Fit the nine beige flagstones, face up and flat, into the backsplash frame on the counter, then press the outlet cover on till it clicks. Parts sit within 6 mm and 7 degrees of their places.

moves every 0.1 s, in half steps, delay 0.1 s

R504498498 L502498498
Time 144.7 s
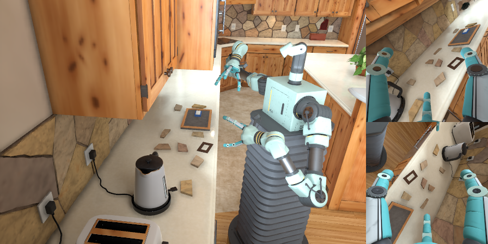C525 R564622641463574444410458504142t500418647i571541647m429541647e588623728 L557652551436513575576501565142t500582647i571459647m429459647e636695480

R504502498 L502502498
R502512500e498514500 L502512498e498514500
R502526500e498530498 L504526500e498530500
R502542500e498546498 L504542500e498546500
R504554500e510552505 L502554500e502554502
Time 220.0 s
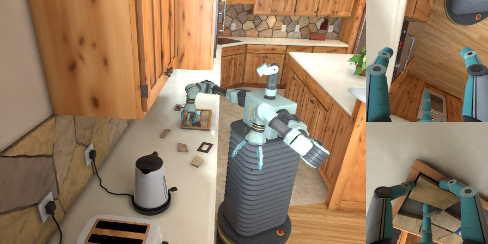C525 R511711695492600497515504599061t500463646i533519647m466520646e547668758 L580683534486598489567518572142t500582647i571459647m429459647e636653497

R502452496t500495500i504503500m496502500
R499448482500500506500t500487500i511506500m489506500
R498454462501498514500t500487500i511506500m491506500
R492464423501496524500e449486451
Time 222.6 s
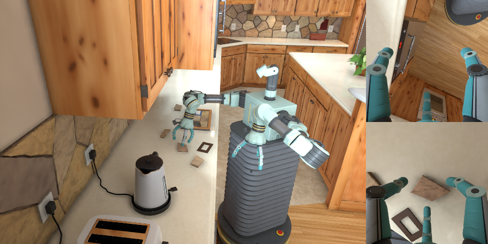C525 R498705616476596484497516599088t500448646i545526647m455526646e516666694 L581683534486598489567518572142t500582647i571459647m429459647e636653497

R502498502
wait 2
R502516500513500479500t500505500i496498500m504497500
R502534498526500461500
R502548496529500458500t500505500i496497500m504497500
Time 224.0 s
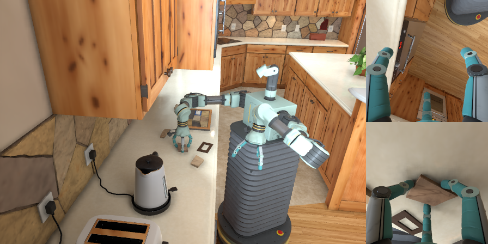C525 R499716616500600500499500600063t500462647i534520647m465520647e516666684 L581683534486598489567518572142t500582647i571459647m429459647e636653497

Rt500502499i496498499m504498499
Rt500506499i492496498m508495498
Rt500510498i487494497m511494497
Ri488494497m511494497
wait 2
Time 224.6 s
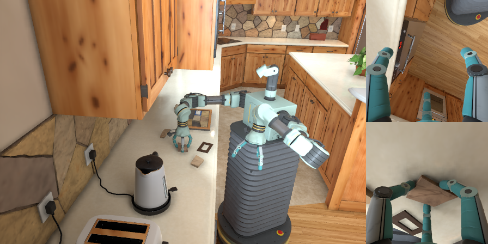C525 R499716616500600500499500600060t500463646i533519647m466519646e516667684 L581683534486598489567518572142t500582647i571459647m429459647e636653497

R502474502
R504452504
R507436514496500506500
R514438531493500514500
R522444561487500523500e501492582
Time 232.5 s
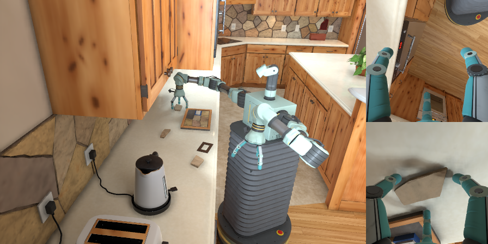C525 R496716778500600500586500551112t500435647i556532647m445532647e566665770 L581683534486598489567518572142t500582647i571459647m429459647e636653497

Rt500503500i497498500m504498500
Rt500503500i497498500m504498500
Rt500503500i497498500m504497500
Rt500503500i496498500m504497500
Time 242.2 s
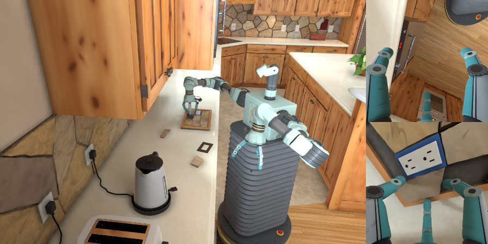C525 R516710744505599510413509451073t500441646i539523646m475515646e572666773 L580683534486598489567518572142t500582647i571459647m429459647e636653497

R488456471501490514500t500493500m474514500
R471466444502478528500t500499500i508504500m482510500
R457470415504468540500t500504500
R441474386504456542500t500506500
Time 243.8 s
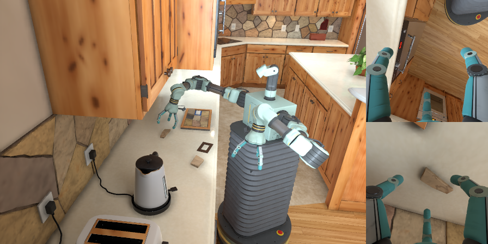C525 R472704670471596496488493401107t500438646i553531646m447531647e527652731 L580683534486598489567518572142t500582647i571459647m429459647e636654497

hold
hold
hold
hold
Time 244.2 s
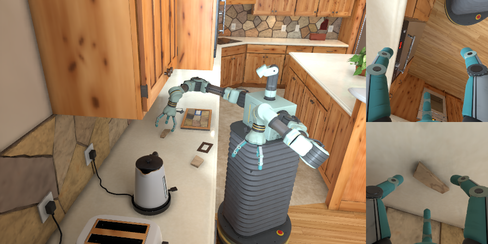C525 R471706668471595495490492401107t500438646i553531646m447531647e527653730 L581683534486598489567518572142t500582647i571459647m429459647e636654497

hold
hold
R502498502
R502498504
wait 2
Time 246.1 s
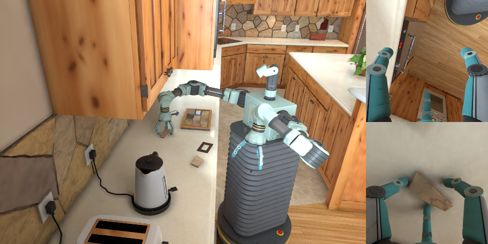C525 R471716668501600500490500400078t500450646i539522646m460523647e521655718 L580683534486598489567518572142t500582647i571459647m429459647e636654497

Rt500505500i496498500m504498500
Rt500505500i496498500m504498500
Rt500505500i496498500m504497500
Rt500505500i496498500m504497500
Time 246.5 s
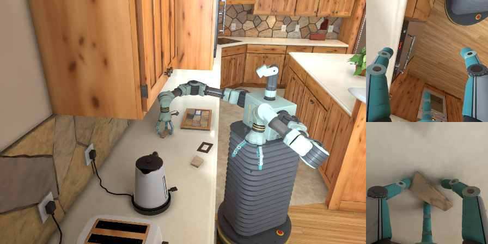C525 R471716668500600500490500400069t500455646i535520646m464521647e521655718 L581683534486598489567518572142t500582647i571459647m429459647e636654497

Rt500505500i496498500m504497500
Rt500505500i496498500m505498500
Rt500505500i496498500m505498500
Rt500505500i496498500m505498500
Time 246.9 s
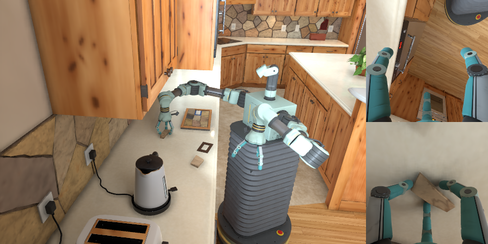C525 R471716668500600500490500400057t500461647i530518646m469518647e521655718 L581683534486598489567518572142t500582647i571459647m429459647e636654497

Rt500499500i496498500m504497500
Rt500498500i496497500m499500500
Rt500498500i496497500m499501500
Rt500502499i498499499m503499499
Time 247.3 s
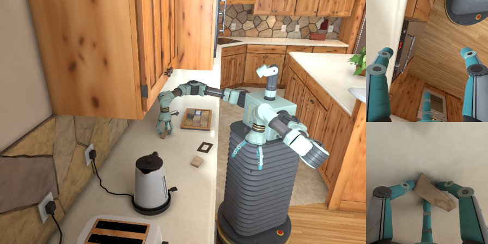C525 R471716668500600500490500400053t500461647i526515647m470517647e521655718 L581683534486598489567518572142t500582647i571459647m429459647e636654497

Rt500507499i495497498m508496498
Rt500510498i491495496m513493496
Rt500509498i490494496m513493496
Ri489494496m511495496
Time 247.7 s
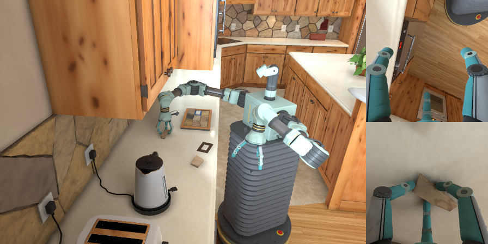C525 R471716668500600500490500401047t500465646i526514646m474514646e521655718 L580683534486598489567518572142t500582647i571459647m429459647e636654497

Rm510496497
Rm509497497
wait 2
R502472502
R504450502m510498497
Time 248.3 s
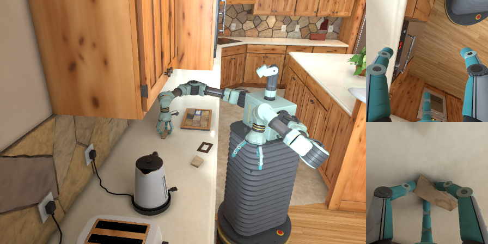C525 R471716668501600500490500400047t500465646i526514646m474514646e521655718 L580683534486598489567518572142t500582647i571459647m429459647e636654497

R510438509500496504500
R521446521499488510500
R536452542501476520500
R552456565500464530500
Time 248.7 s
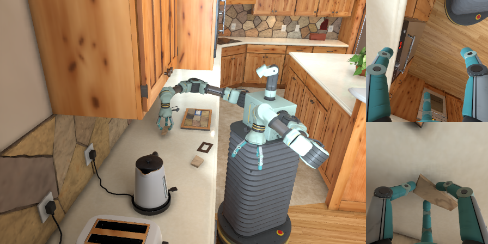C525 R473706671495600500496500400047t500465646i526515646m474514646e524650724 L580683534486598489567518572142t500582647i571459647m429459647e636654497

R571462588506450534500
R586466607512440537500
R595474618520434531500i489494496m510499497
R599478622527432524500
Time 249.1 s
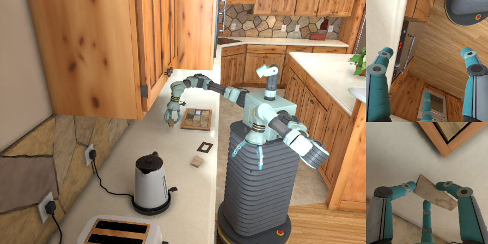C525 R486700689473596501529509405047t500465646i526514646m475514646e540650748 L581683534486598489567518572142t500582647i571459647m429459647e636654497

R601486624531432510500
R599492624534432500500
R597496624537432492500
R597498624535432486500
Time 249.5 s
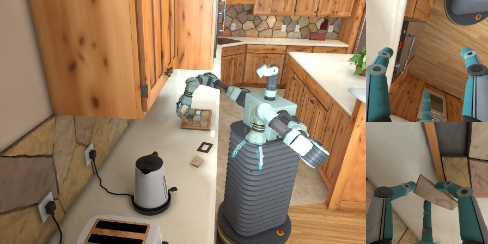C525 R503699711467594507564527428047t500466645i527515646m475515646e559657766 L581683534486598489567518572142t500582647i571459647m429459647e636654497

R595502622529434480500
R591506618524436471500
R589510617516434465500e592550537
R587512617508434460500e596530532
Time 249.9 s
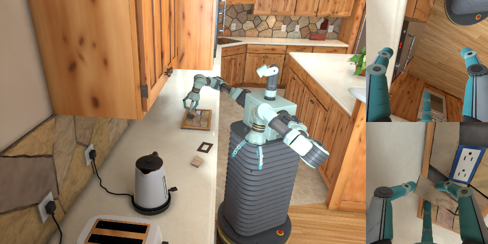C525 R517700730475596510587527459047t500466645i527515646m475515646e576669774 L581683534486598489567518572142t500582647i571459647m429459647e636654497

R580514611500438462500e597510528
R569516594492446465500e585494521
R552520569492460473500t501505499i488495496m508498498e563484514
R535524546493474484500e546480509
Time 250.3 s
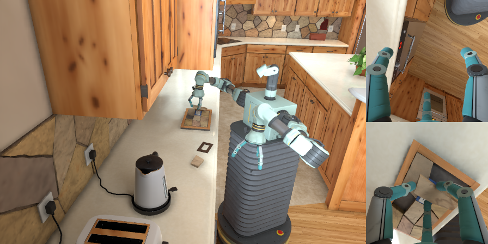C525 R531703748494600503600506493047t500466645i527515646m475515646e592670779 L581683534486598489567518572142t500582647i571459647m429459647e636653497

R519518523496486492500
R510508509
hold
Ri488494495m509498497
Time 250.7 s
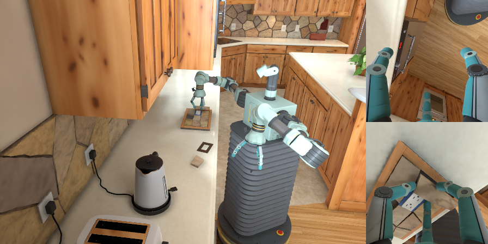C525 R534707752499600501600501502047t500466646i526515646m475516646e596669779 L580683534486598489567518572142t500582647i571459647m429459647e636654497

hold
hold
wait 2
R502496498
hold
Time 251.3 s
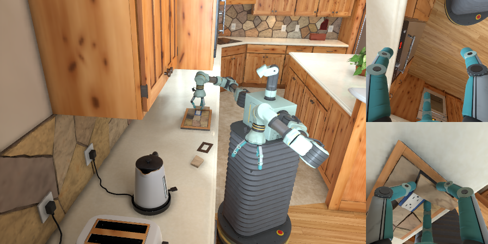C525 R535707752499600501600501502047t500466646i526515646m475515646e596669779 L580683534486598489567518572142t500582647i571459647m429459647e636654497

hold
R502498498496500500500
R502502500490500499500
R502508502482500501500
R502510502482500501500
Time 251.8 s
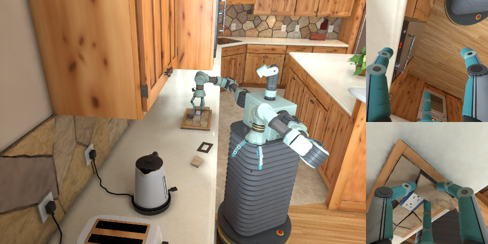C525 R534708752499600494600501502047t500466646i526515646m475515646e597670779 L580683534486598489567518572142t500582647i571459647m429459647e636654497

R502508502488500501500
R502504500
R502500500498500500500
hold
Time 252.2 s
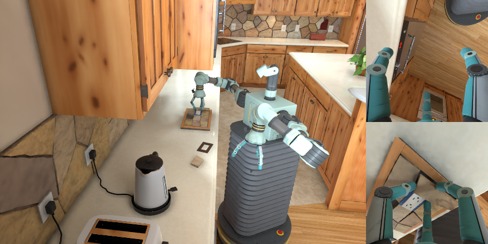C525 R534709752499599490600501502047t500466646i526515646m475515646e599671779 L580683534486598489567518572142t500582647i571459647m429459647e636654497

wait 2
Rt500502500i493497498m505499499
R504494498t500501500i499500500m501500500
Rt500499500i501501500m499501500
R502488498t500497500i502501500m498501500
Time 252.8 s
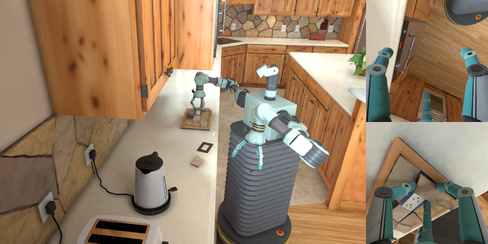C525 R534709752499599490600501502049t500465646i527516646m474516646e599671779 L580683534486598489567518572142t500582647i571459647m429459647e636654497

R502470500t500496500i503501500m497502500
R502454498t500489500i511506500m488506500
R500456492502500502500t500484500i516509500m483509500
R499472482504500504500t500488501m485508500
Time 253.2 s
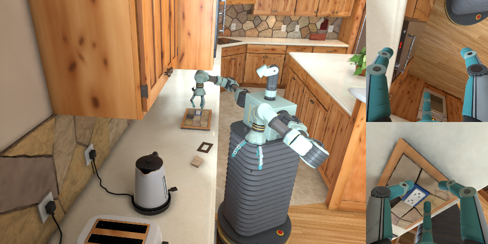C525 R534702752499600490600502502075t500452646i539522647m462522647e597669779 L580683534486598489567518572142t500582647i571459647m429459647e636654497

R492484467506500508500
R487488449509500511500
R482488427511498513500e450506491
R477488407513498515500
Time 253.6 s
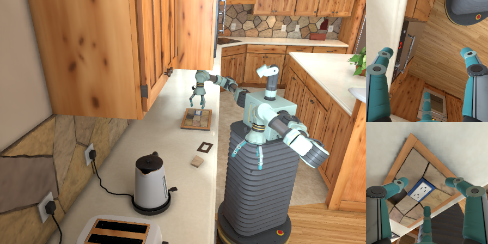C525 R531701742492600496600508503086t500449647i544525646m456526647e593669779 L581683534486598489567518572142t500582647i571459647m429459647e636654497

R471488384513498517500
R466490366511498517500
R465492352507498514500
R467492342503498512500
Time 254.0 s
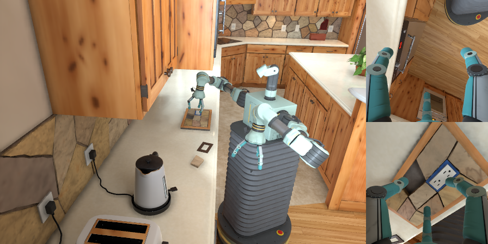C525 R525699719483599503598517505086t500449647i544525646m456526647e574665774 L580683534486598489567518572142t500582647i571459647m429459647e636654497

R470494336499498512500
R472494332495498512500e357452405
R476496330491498512500
R478496330487496511500
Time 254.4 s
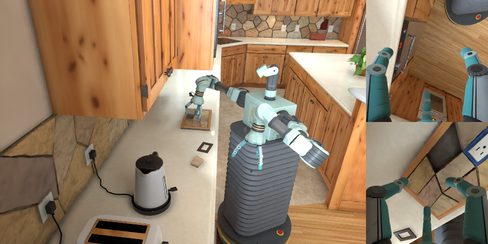C525 R519699689476597501597524506086t500449647i544525646m456526647e549657759 L580683534486598489567518572142t500582647i571459647m429459647e636654497

R482498329485496513500
R486498327483496513500
R490498325482496507500
R492498323482494501500
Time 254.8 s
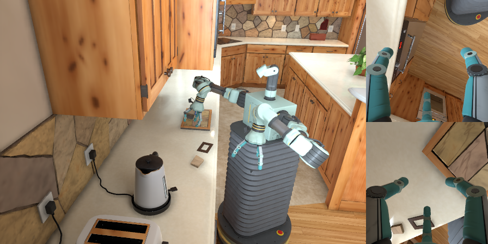C525 R516699658471595491595530506086t500449647i544525646m456526647e530654736 L580683534486598489567518572142t500582647i571459647m429459647e636654497

R496500323482494497500
R500500324484494495500
R504502324486494493500
R508504324488496491500
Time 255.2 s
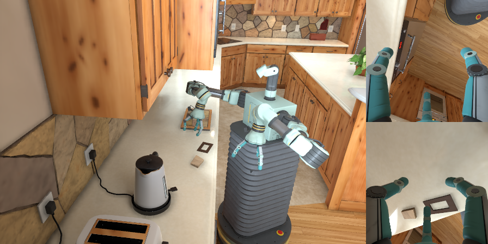C525 R516699626475595482596527507086t500449647i544525646m456526647e518656708 L581683534486598489567518572142t500582647i571459647m429459647e636654497

R514506329488496491500
R518508337490496491500
R519510355
R519510375496496496500
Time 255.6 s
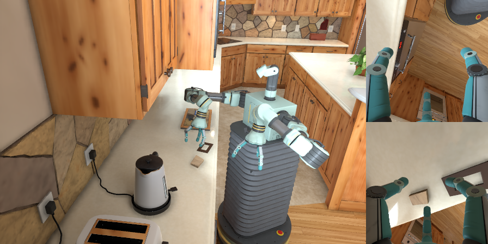C525 R518701598480595478597522508086t500449647i544525646m456526647e516658681 L581683534486598489567518572142t500582647i571459647m429459647e636654497

R518510401
R515512423
R511512449
R508512466
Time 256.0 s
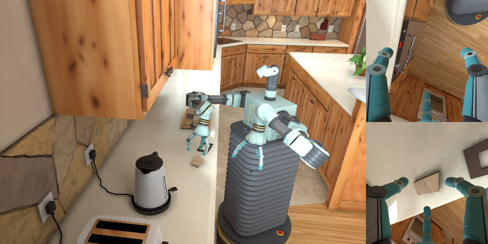C525 R521704585481596477597521509086t500449647i544525646m456526647e519659666 L581683534486598489567518572142t500582647i571459647m429459647e636653497

R505508484
hold
hold
hold
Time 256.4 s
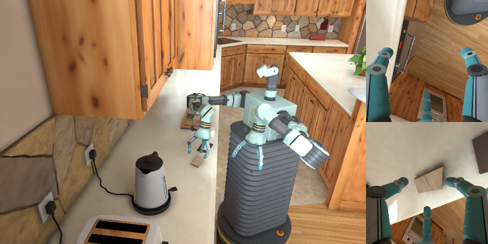C525 R521705582481595477597522509086t500449647i544525646m456526647e519660664 L581683534486598489567518572142t500582647i571459647m429459647e636653497

hold
hold
R500496506
hold
R500496506
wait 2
R498516502521500485500t500503500i497498500m503498500
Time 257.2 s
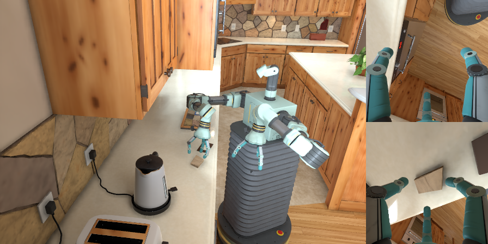C525 R521705583481595477597522509086t500449647i544525646m456526647e519660665 L581683534486598489567518572142t500582647i571459647m429459647e636654497

R496536500538500470500t500505500i495498500m504497500
R496550498540500466500i495498500m504497500
R498550498530500474500t500505500i495498500m504497500
R500538502517500487500t500505500i496497500m504498500
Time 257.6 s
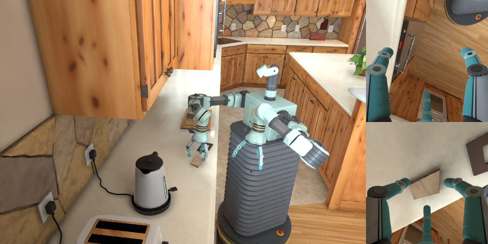C525 R520711583496600495599505511077t500453647i540523646m459523647e522659655 L581683534486598489567518572142t500582647i571459647m429459647e636654497

R502524504t500505500i496497500m504498500
R502510506t500505500i496497500m504498500
Rt500505500i496498500m504498500
Rt500506500i496498500m504498500
